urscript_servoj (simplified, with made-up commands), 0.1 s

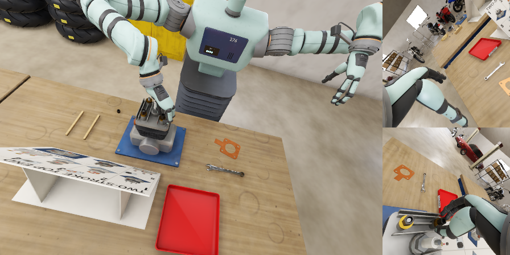R joints 94 74 -75 108 -97 62 165, 516 -161 227, -3 -4 -100, 61 79 -5, 22, tips 13 22 104, 20 56 105, 5 57 105. L joints 137 112 -89 127 -111 101 -167, 392 329 397, 0 0 -100, -100 0 0, 81, tips 13 10 103, 18 -89 104, 3 -90 105. Torso joints 209. Base. Camera 868 -106 665, -60 8 -79, -14 97 20
right: servoj([1.6438, 1.2979, -1.3063, 1.8901, -1.6949, 1.0898, 2.8871])
right: rq_move(187)
right: set_thumb([0.013, 0.022, 0.104])
right: set_index([0.020, 0.056, 0.105])
right: set_middle([0.005, 0.057, 0.105])
left: servoj([2.3876, 1.9548, -1.5596, 2.2122, -1.9408, 1.7549, -2.9156])
left: rq_move(0)
left: set_thumb([0.013, 0.010, 0.103])
left: set_index([0.018, -0.089, 0.104])
left: set_middle([0.003, -0.090, 0.105])
set_torso([0.209])
set_base([0.000, 0.000, 0.0000])

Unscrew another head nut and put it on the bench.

right: servoj([1.6452, 1.3011, -1.3060, 1.8975, -1.6987, 1.0887, 2.8850])
right: rq_move(212)
right: set_thumb([0.013, 0.027, 0.104])
right: set_index([0.020, 0.052, 0.105])
right: set_middle([0.005, 0.052, 0.105])
left: servoj([2.3885, 1.9565, -1.5588, 2.2134, -1.9408, 1.7560, -2.9163])
